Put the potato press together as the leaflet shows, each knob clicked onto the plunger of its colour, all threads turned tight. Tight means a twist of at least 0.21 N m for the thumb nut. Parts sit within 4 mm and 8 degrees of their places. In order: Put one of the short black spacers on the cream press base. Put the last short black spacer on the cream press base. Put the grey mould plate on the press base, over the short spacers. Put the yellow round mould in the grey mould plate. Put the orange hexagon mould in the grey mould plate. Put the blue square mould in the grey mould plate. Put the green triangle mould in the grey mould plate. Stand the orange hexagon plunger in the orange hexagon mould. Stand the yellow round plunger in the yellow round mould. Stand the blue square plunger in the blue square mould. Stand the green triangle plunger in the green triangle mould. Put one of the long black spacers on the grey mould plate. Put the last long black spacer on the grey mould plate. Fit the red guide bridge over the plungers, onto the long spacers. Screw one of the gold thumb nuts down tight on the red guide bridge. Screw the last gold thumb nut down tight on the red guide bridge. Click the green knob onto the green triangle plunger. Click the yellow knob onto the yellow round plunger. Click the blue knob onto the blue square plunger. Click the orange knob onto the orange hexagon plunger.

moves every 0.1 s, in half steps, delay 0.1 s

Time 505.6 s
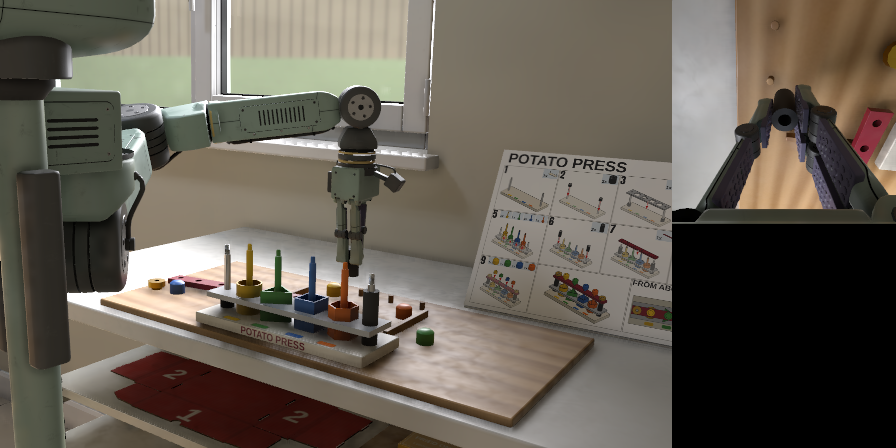C511 R509567549500600501454501411019e421521534

R418456447
R415456447
R415456447
R418456447
R418456447
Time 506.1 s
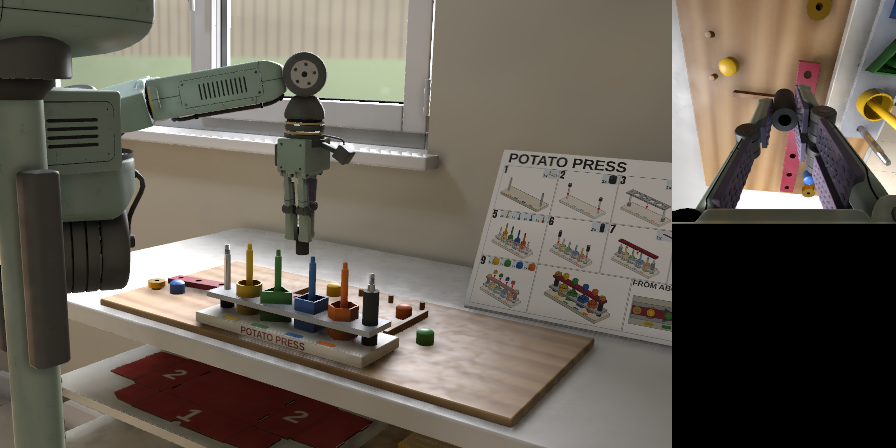C511 R489556536501600501454501411019e403516528

R417454446
R418456447
R425460452
R438472461e444484456
R458490474e459476457
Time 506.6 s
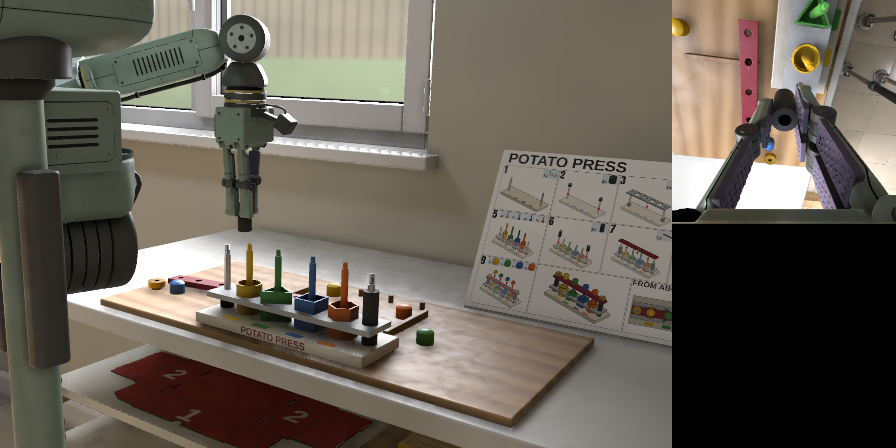C511 R467544522501600501454501411019e383514518

R475512484e471488470
R491528492e484508491
R499524499e492510500
hold
hold
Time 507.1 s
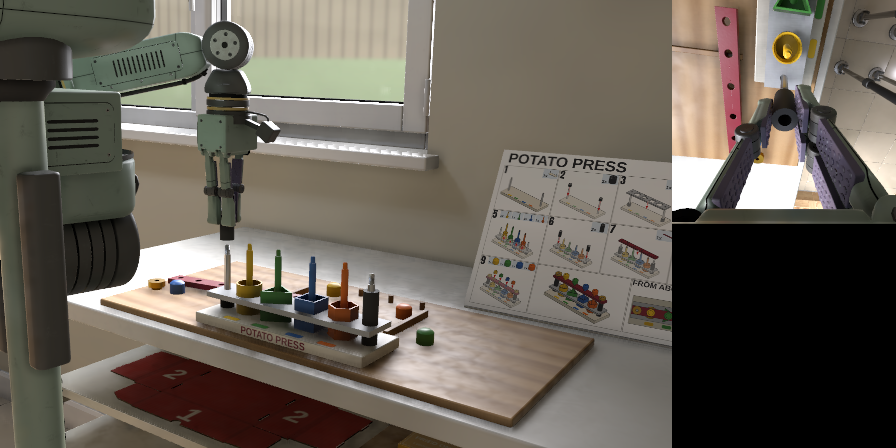C511 R463548519500600500454500411019e376512512

hold
R501506501
R501514501
R501520501
R500522500
R500522500
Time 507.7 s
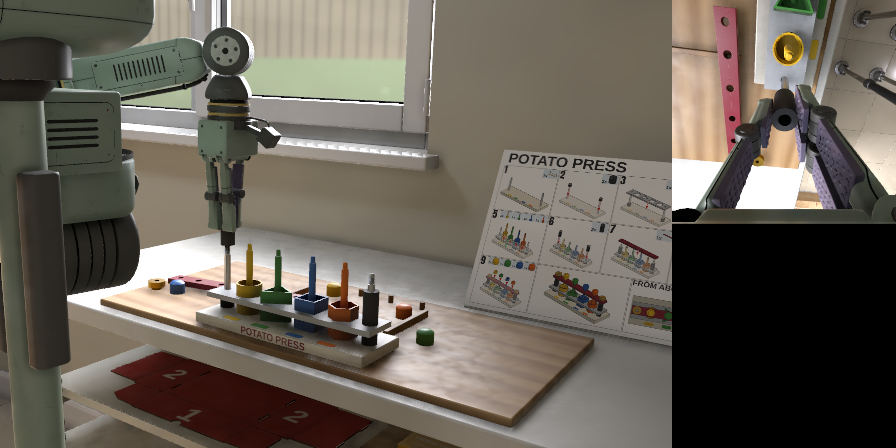C511 R463551519500600500454500411019e376513512

R500524500
R500540500
R500554500
R500552500
R500542500
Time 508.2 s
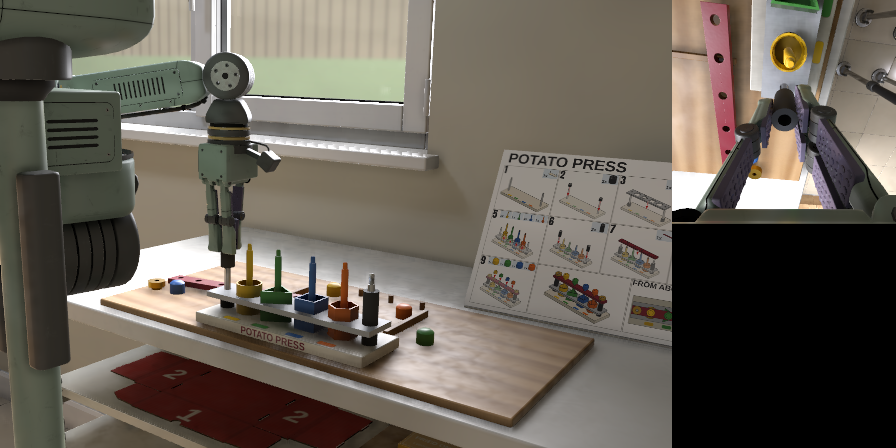C511 R463560519500600500454500411019e375518513

R500530500
R500520500
R500508500
R500502500
hold
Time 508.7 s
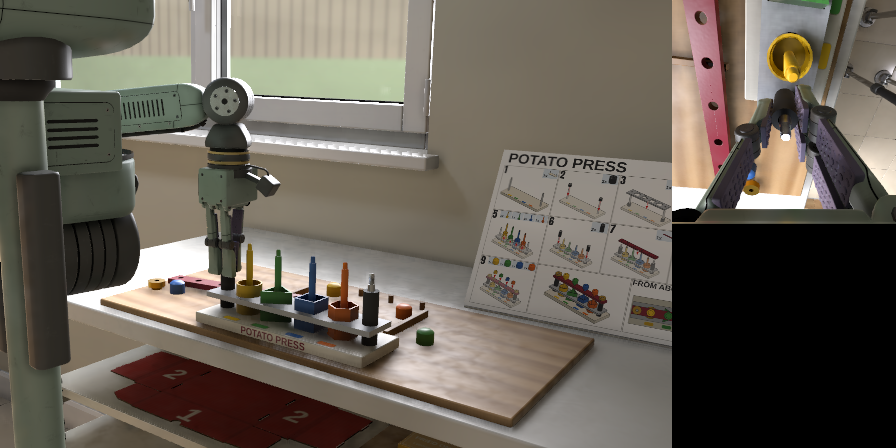C511 R463568519500600500454500411019e374521514

hold
R500500500500500500512
hold
hold
hold
hold
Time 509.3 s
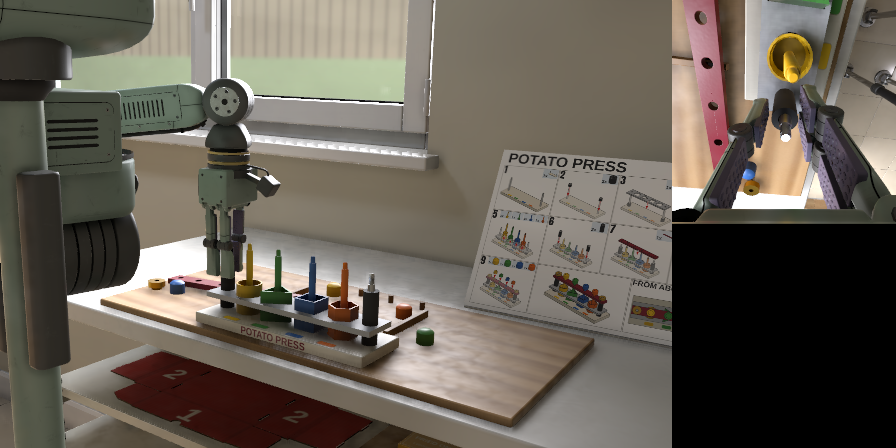C511 R463568519500600500454500411031e374521514

hold
R500488500
R500466500
R501446504
R499436511500502500500
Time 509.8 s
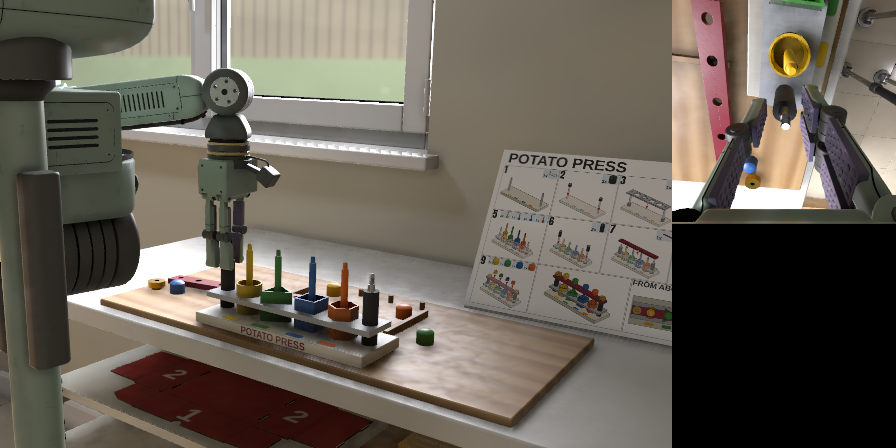C511 R463561520500600500455500411031e375519513

R497444532499504499514
R495470561497506497500
R496504579497508494500e499506501
R495540585499510496500e496504498
R494564578500508497500e498522507
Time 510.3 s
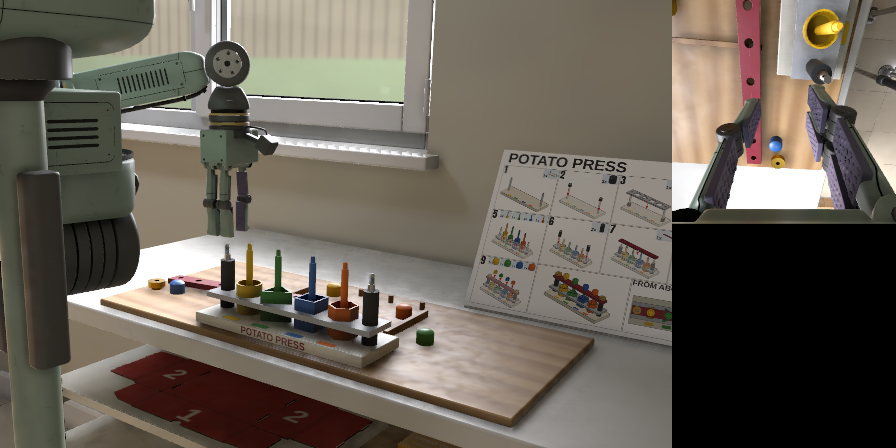C511 R462555533503600498450500413045e376518514

R496578571499508496500e496544514
R497574551500506497500
R497564530
R500542508
R500522503
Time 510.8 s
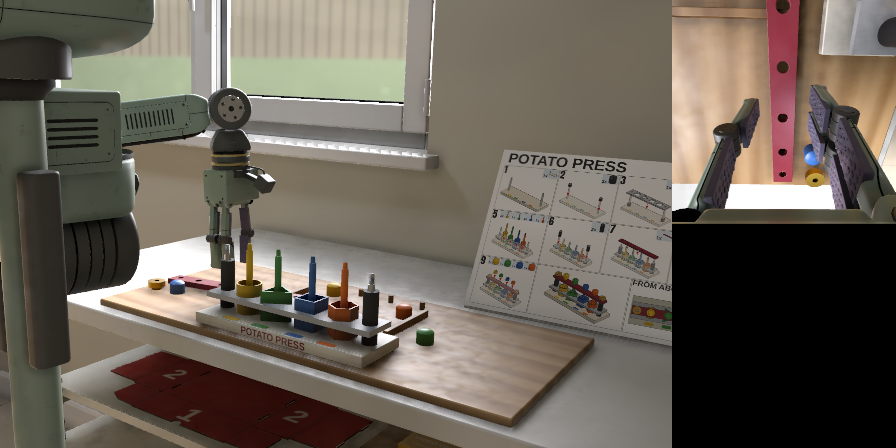C511 R461573547504600497446500416045e376526516

hold
hold
hold
R501520499500502500500
R501538499
R501542499
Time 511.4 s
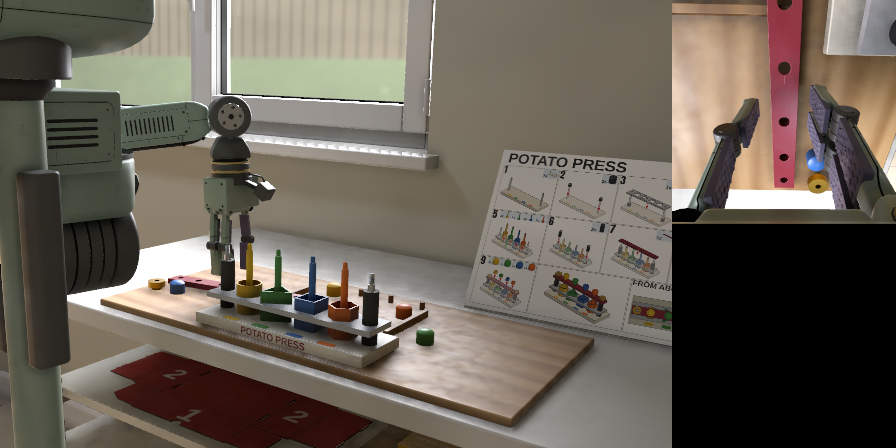C511 R461576547505600497445500416045e375528516

R501536499
R500520497
hold
R500500500
R500500500500500500475
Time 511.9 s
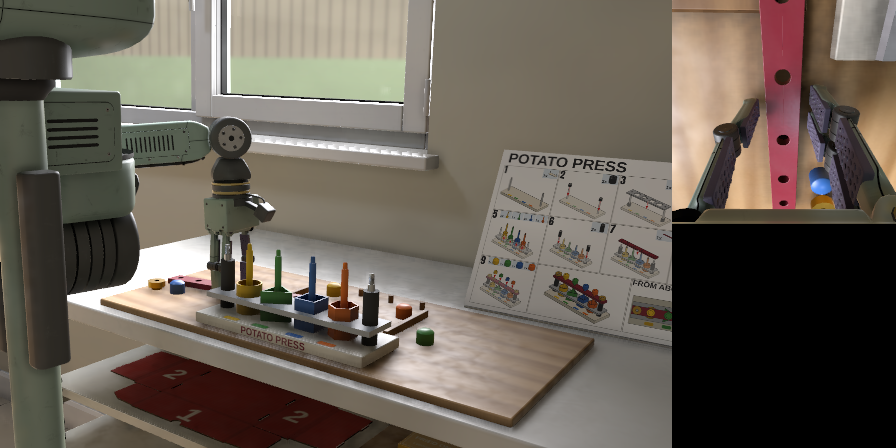C511 R462583546505600497445500417045e375532517

hold
R500500500
hold
hold
hold
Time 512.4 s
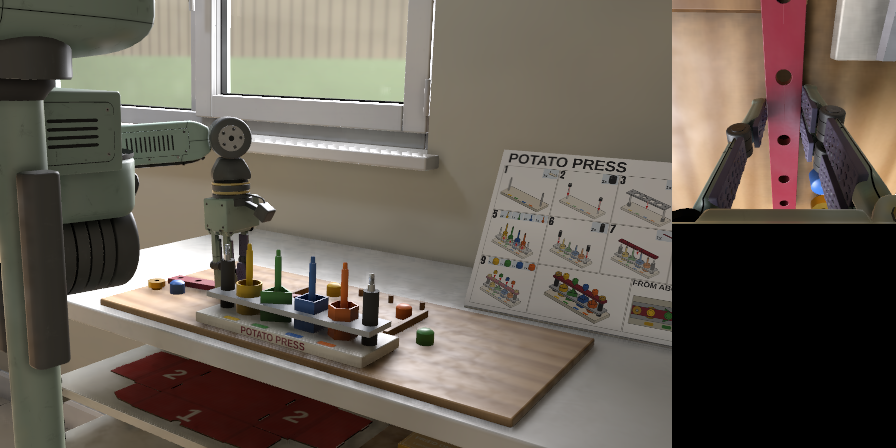C511 R462583546505600497445500416030e375532517

hold
hold
R500498500
R500482500501500504500
R501464499504500507500
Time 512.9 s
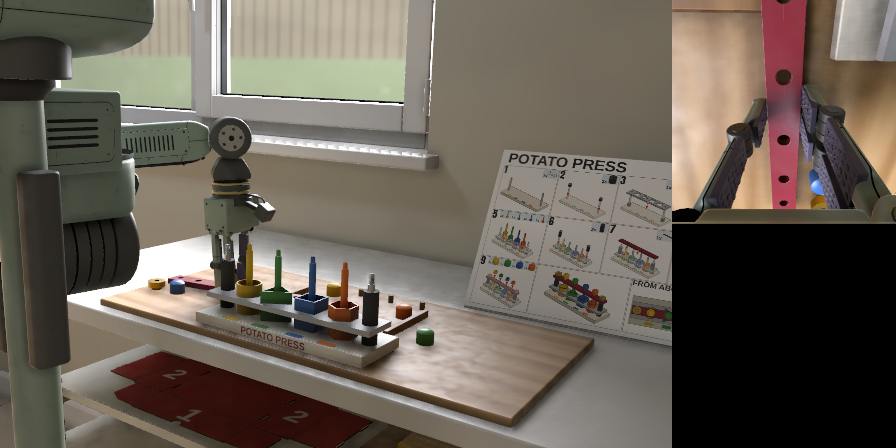C511 R462583546504600497445500417029e375532517

R508452488
R516446475503500503500
R525438459
R533432447
R536426441
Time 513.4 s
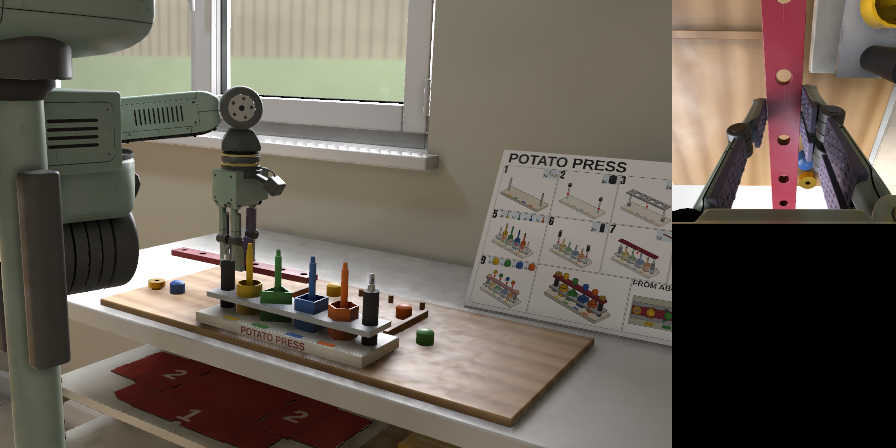C511 R466569540500600500445500416029e378523517

R537426440
R539432438500502500500
R542440433
R545454425
R550466418
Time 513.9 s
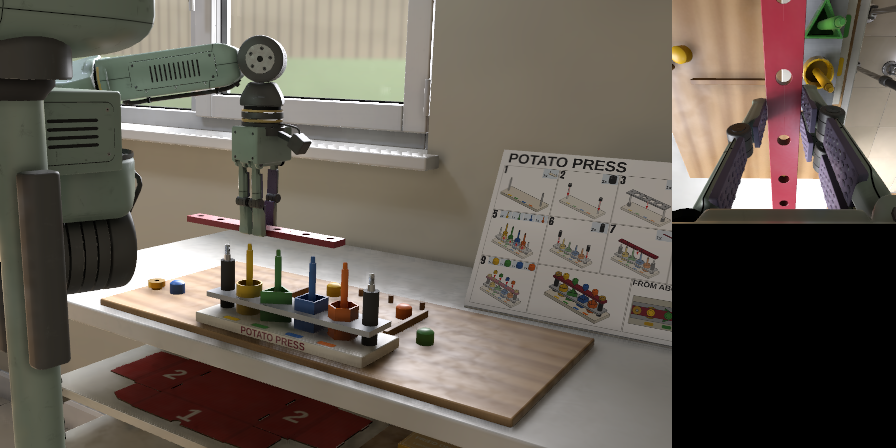C511 R476551522500600501444501417029e387510518

R551478416e556478517
R550486421497502500500e562496528
R540498437e553500523
R526508458e537510520
R514520477e525530526
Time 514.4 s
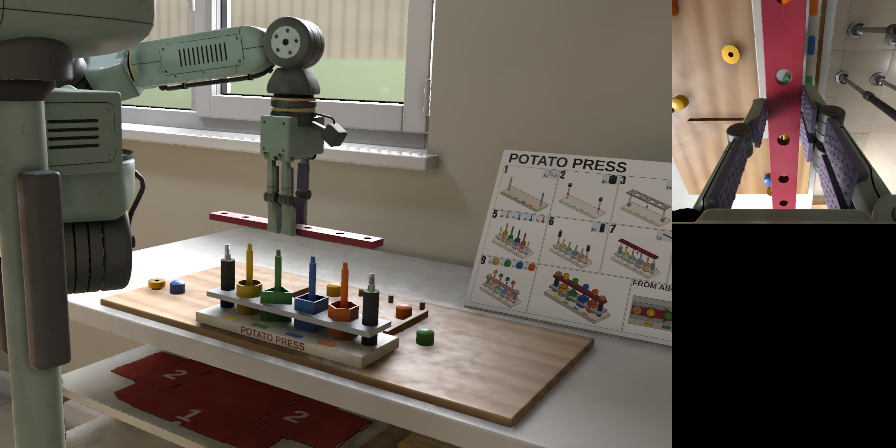C511 R489548502500600500444500417029e403505523

R506530492e510532520
R501522499e502518509
R500506500
hold
hold
R499500501
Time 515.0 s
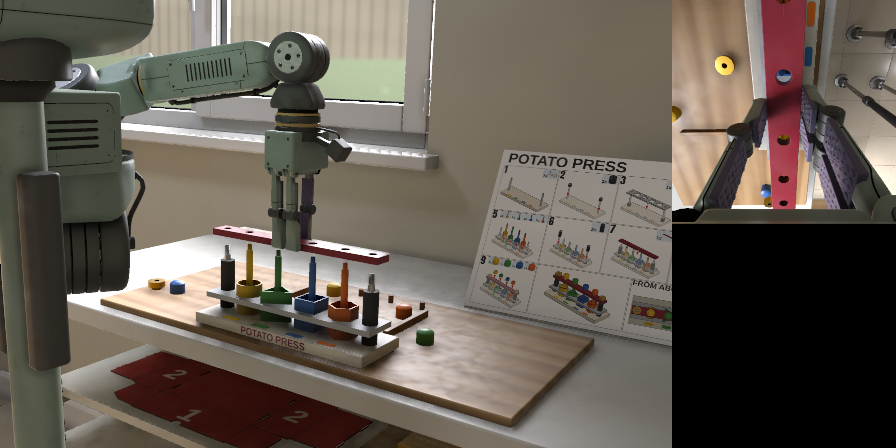C511 R490552501500600499444500417029e405509526

R500504503501500499500
R500508503
R501508501
R500508500
R500508500
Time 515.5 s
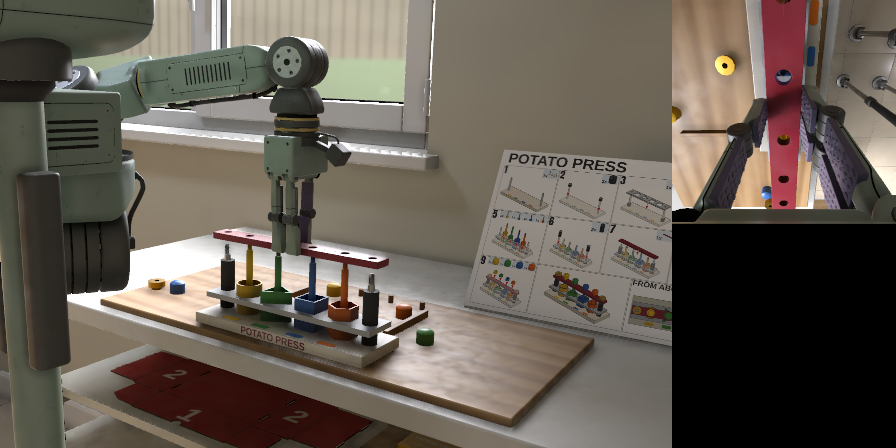C511 R490554501501600500444500417029e404510526

R500508500
R500510500
R500510500
R500508500
R500508500
